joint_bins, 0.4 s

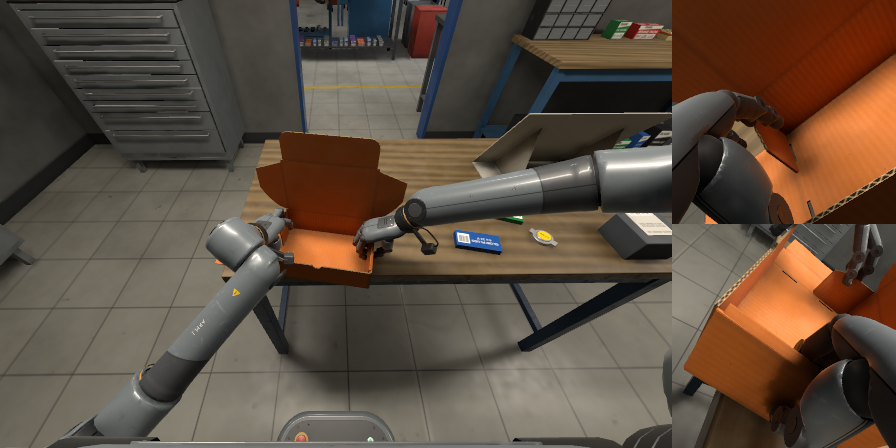R joints 90 62 -111 110 123 -20 -43, 511 -95 833, 0 3 -100, 20 98 3, 8, tips 16 40 120, 25 64 124, 6 65 123, -14 66 121. L joints 3 26 -30 126 1 -76 33, 511 145 865, 12 2 -99, -98 13 -12, 96, tips 17 18 120, 30 -113 119, 6 -131 110, -19 -115 116. Torso joints 640. Base. Head 0 49. Camera 126 0 1392, 66 0 -75, 0 -100 0

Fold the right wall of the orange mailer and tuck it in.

122 133 136 129 132 125 121 1 127 127 129 128 128 128 128 128 128 128 128 128 128 128 128 128 128 128 128 255 128 132 126 128 124 126 128 134 132 128 128 128 128 128 128 128 128 128
